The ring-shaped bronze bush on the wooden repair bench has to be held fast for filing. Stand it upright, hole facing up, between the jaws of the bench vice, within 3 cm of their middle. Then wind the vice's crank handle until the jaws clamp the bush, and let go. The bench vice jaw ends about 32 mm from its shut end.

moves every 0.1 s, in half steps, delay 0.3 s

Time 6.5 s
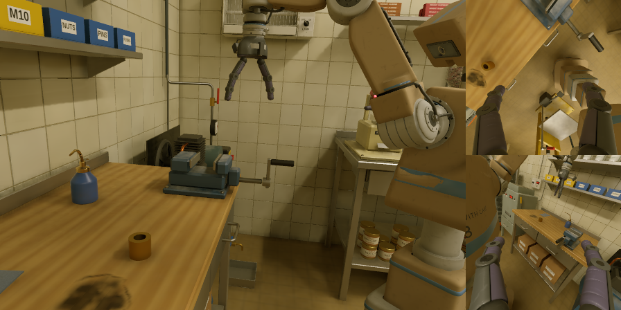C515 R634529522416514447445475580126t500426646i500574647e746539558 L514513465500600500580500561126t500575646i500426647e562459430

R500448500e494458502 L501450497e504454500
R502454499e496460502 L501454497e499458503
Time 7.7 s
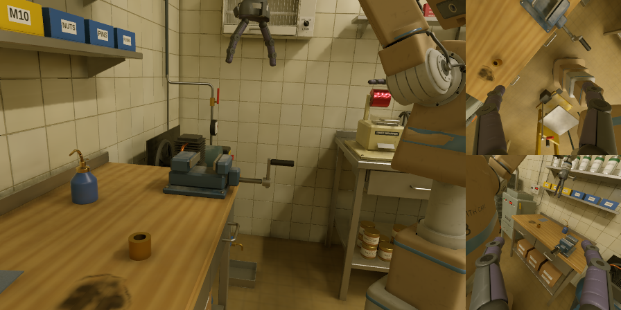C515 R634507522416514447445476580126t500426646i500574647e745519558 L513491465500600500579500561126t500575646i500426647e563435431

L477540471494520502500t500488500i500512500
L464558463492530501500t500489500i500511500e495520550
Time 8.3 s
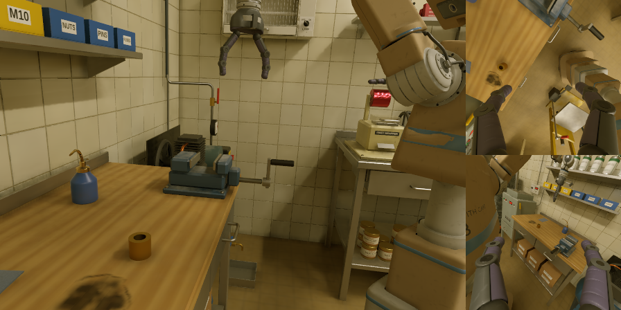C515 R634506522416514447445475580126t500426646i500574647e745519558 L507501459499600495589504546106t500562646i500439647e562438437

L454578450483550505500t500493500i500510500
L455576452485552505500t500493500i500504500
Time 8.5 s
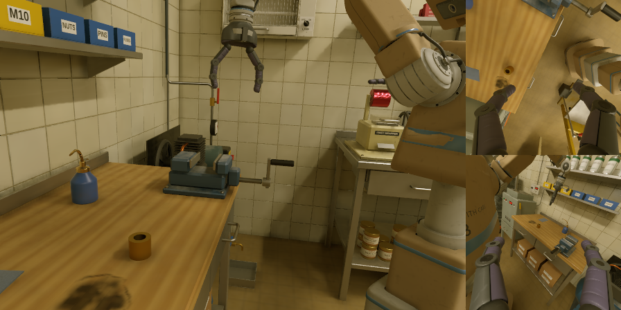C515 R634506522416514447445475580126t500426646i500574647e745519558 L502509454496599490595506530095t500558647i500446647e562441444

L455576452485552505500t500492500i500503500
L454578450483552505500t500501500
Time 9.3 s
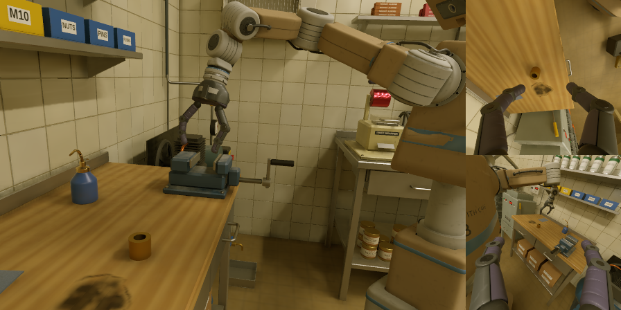C515 R634506522416514447445475580126t500426646i500574647e745519558 L481544433476594476588510454070t500547647i500460647e551470464

L456580454486544504500e464670472
L458584457488542503500e471660454
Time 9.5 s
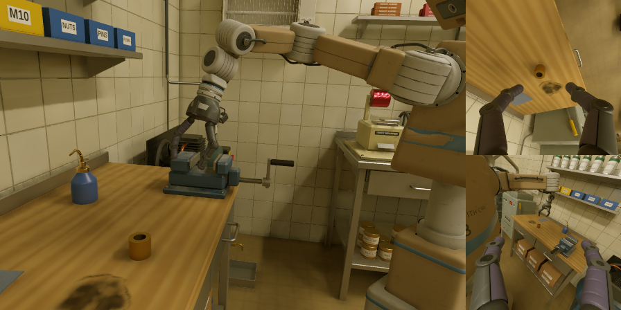C515 R634506522416514447445475580126t500426646i500574647e745519558 L476552428471592475578508437071t500546646i500458647e547479465

L460582458490538502500e481620447
L468570466494524502500e487574455
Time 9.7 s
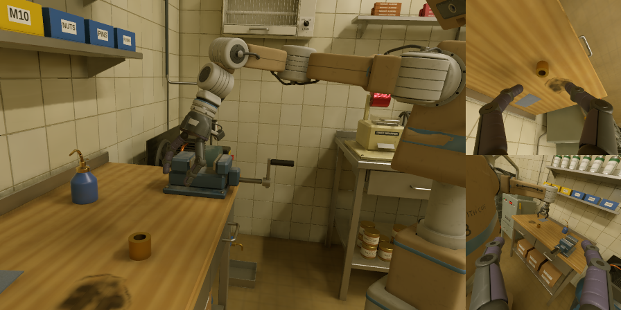C515 R634506522416514447445475580126t500426646i500574647e745519558 L470561423465590475566505425070t500544646i500458647e543492464

L477550477
L489526490
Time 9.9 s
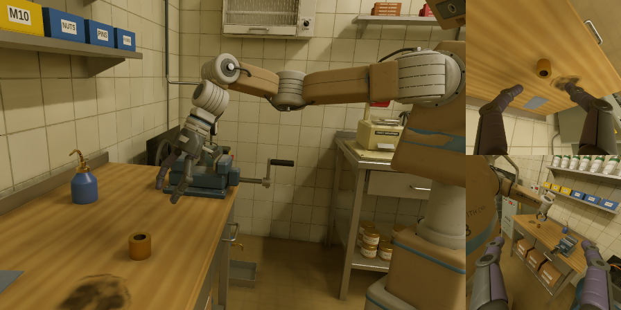C515 R634506522416515447445475580126t500426646i500574647e745519558 L466570419461589476554501416070t500544646i500457647e540510460

L499506498501500502500
hold
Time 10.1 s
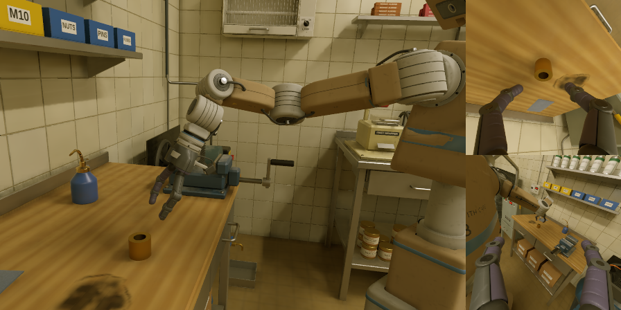C515 R634506522416515447445475580126t500426646i500574647e745518558 L462577416459588478547500412070t500544646i500457647e538518454

hold
hold
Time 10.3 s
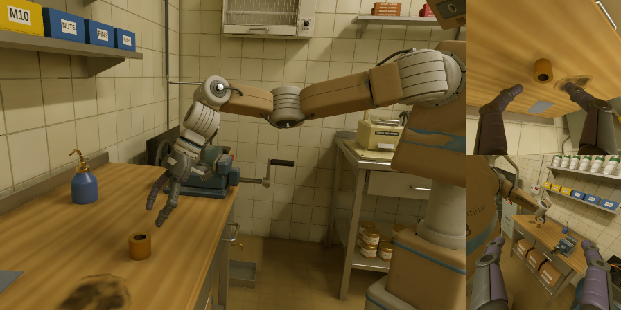C515 R634506522416515447445475580126t500426646i500574647e745519558 L461579415459588478548500412070t500544646i500457647e537520452

hold
L503496497
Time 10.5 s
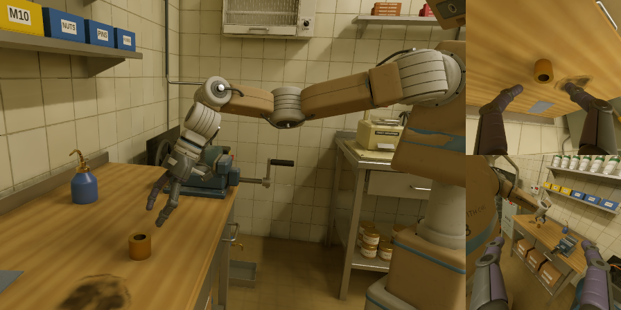C515 R634506522416514447445475580126t500426646i500574647e745519558 L461579415458588478547500412070t500544646i500457647e538520453

L503494497
L503494497
hold
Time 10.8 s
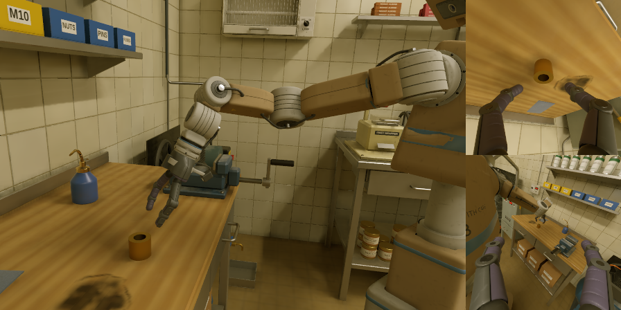C515 R634506522416514447445475580126t500426646i500574647e745519558 L461579415458588478547500412070t500544646i500457647e538520453

hold
L491522493i500501500
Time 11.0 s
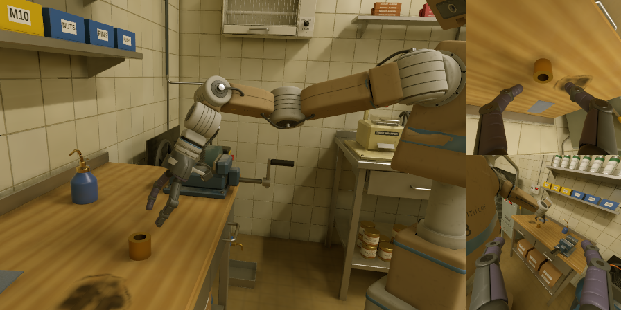C515 R634506522416514447445475580126t500426646i500574647e745519558 L461579415458588478548501412070t500544646i500457647e538520453

L478548485t500496499i500506499
L472562481t500500499i500501500e486530458
L473560483t500496500i500506500e487528455
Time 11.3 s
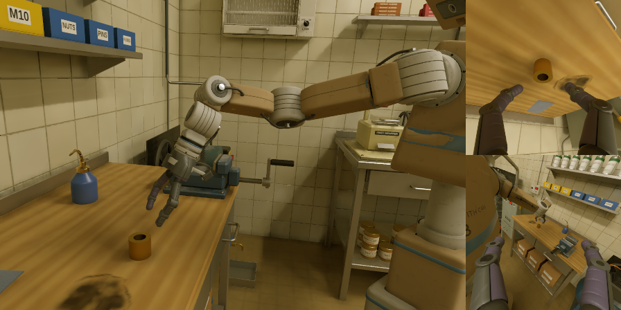C515 R634506522416514447445475580126t500426646i500574647e745519558 L461579415458588478548501412070t500544646i500457647e538520453

L478548485t500500501i500498500
L487532490
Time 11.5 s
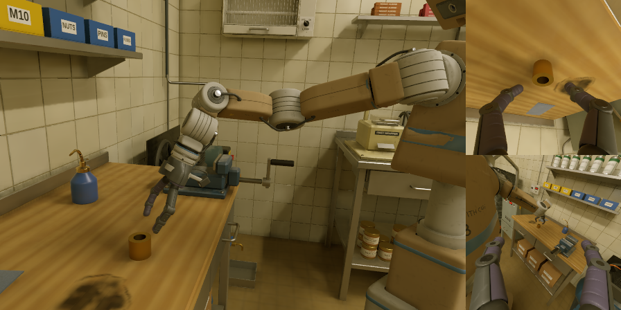C515 R634506522416514447445475580126t500426646i500574647e745519558 L459584414459588478548500412068t500543646i500459647e536522450

L496514495t500501500
L499502498
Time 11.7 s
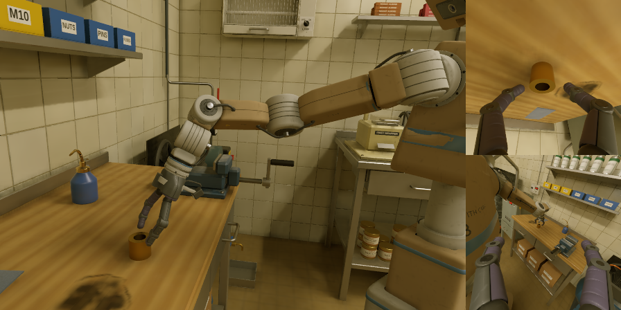C515 R634506522416514447445475580126t500426646i500574647e745519558 L455591412459588478548500412065t500542646i500461647e535525445

hold
Lt500494500i500506500
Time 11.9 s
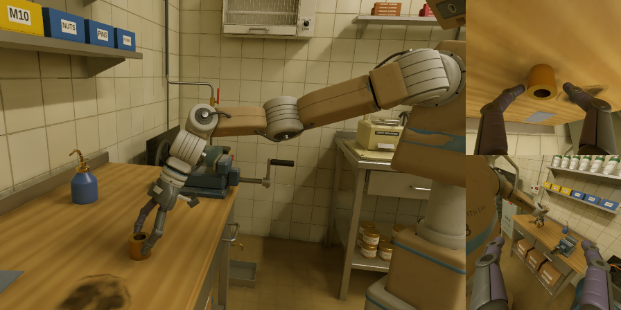C515 R634506522416515447445475580126t500426646i500574647e745519558 L454595411459588478548500412065t500542646i500460647e534526442

Lt500488500i500512500
Lt500488500i500512500
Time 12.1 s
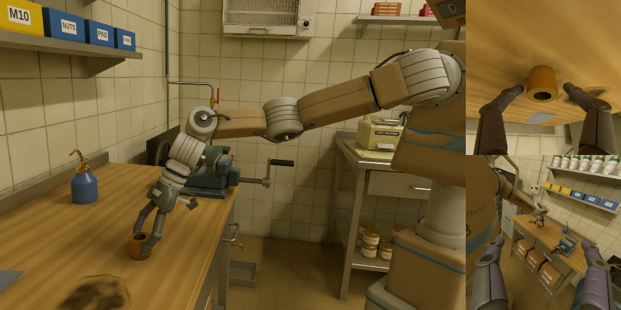C515 R634506522416514447445475580126t500426646i500574647e745519558 L453596411459588478548500412066t500542646i500459646e534526441

Lt500488500i500512500
Lt500499499i500503499
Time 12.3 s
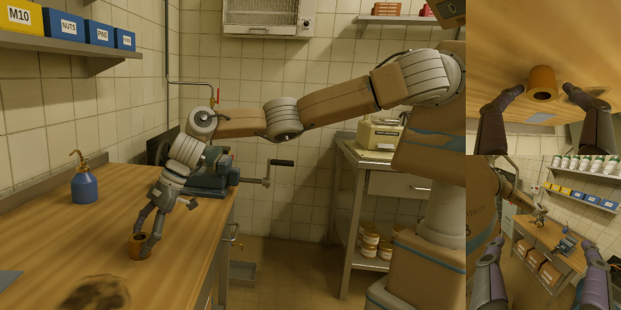C515 R634506522416514447445475580126t500426646i500574647e745519558 L453596411458588478548501412061t500539646i500461646e534526441

Lt500491497i500516496
Lt500482493i500529490
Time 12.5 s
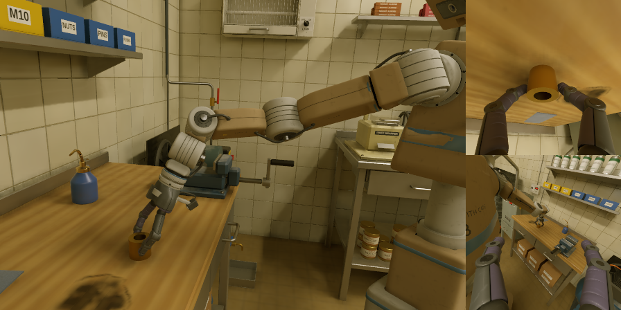C515 R634506522416514447445475580126t500426646i500574647e745519558 L453596411458588478548501412047t500531646i500468647e534526441

Lt500477492i500534487
hold
Lt500475492i500535487
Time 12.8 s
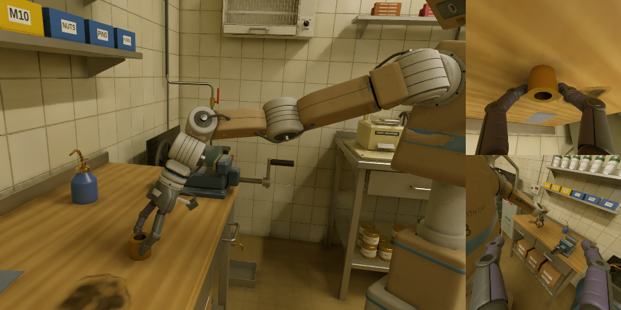C515 R634506522416514447445475580126t500426646i500574647e745519558 L453596411458588478548501412044t500530646i500469646e534526441

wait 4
L504494500
hold
L503494501
hold
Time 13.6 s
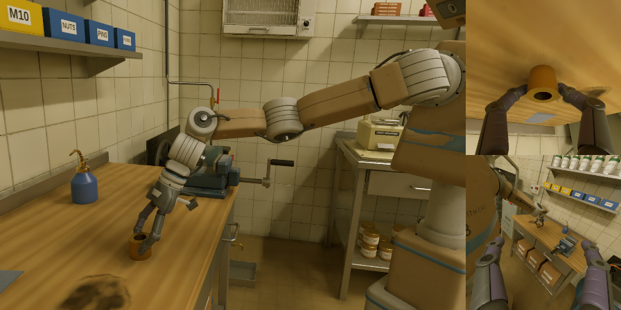C515 R634506522416515447445475580126t500426646i500574647e745519558 L453596410458588478548501412043t500529645i500470646e534526441

hold
hold
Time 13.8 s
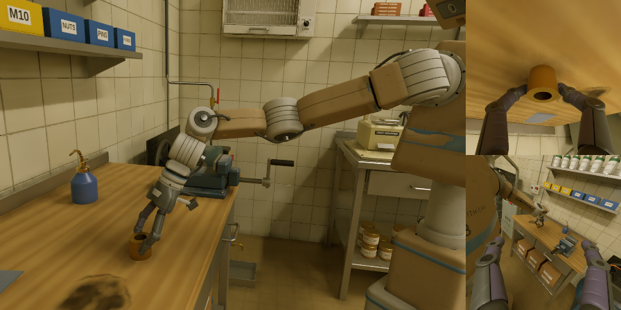C515 R634506522416514447445475580126t500426646i500574647e745519558 L453596411458588478548501412043t500529645i500470646e534526441

L504492498e503514492
Le508532483
Le510538478
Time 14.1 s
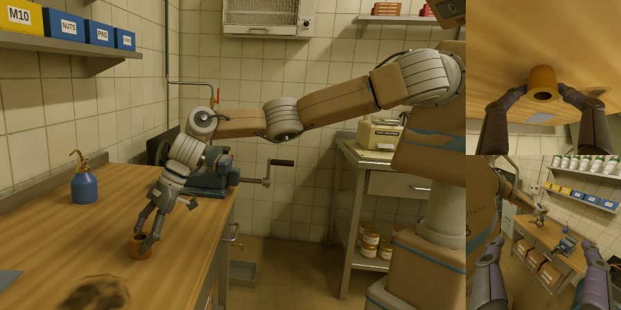C515 R634506522416515447445475580126t500426646i500574647e745519558 L453596411458588478548501412043t500529645i500470646e534526441

Le511538476
Le512538473
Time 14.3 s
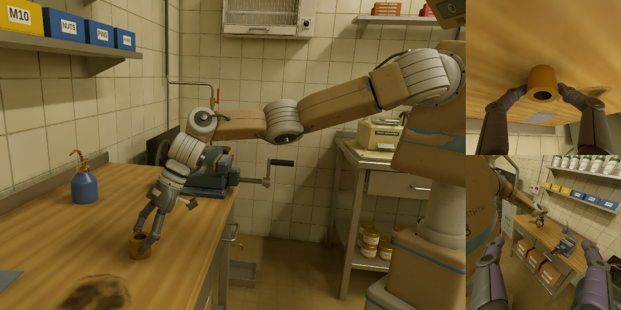C515 R634506522416515447445475580126t500426646i500574647e745519558 L453596411459588478547500412043t500529645i500469646e534528440

Le513536470
Le514534466
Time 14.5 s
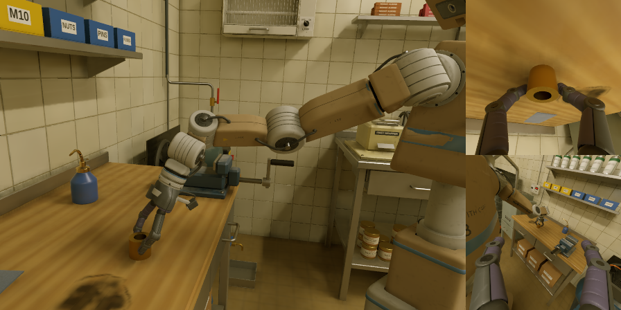C515 R634506522416515447445475580126t500426646i500574647e745519558 L453596411459588478548500412043t500529645i500469646e535532438

L503494501e514534461
Le513532460
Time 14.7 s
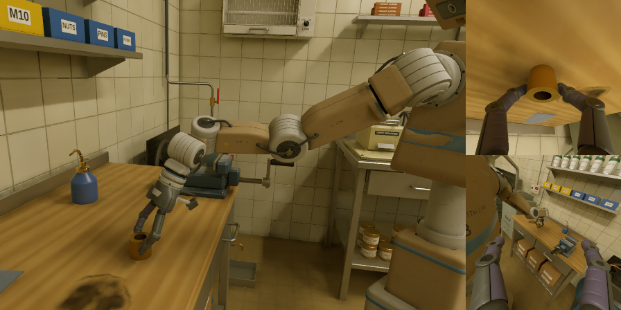C515 R634506522416515447445475580126t500426646i500574647e745519558 L453596411459588478548500412043t500529645i500469646e537536435

Le514530457
Le513526455
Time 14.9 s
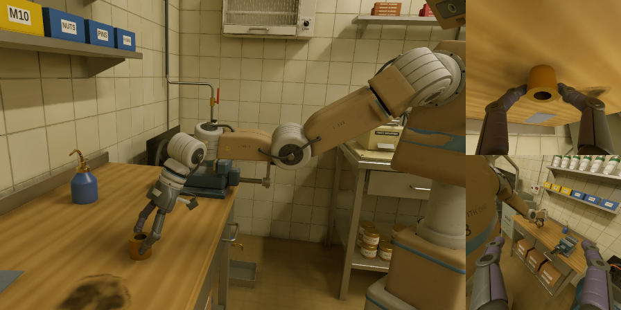C515 R634506522416515447445475580126t500426646i500574647e745518558 L453596411459588478548500412043t500529645i500469646e539542429

Le513522455
Le510516458
